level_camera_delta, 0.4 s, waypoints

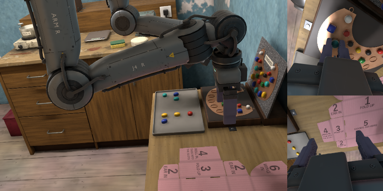R 157 408 630, 0 100 0, -7 0 -100, 94. L 245 553 1008, 0 100 0, 23 0 -97, 17. Base. Camera 609, -6 48 88, 99 13 0

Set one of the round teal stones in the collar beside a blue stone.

R500500500 L500508500500500500515
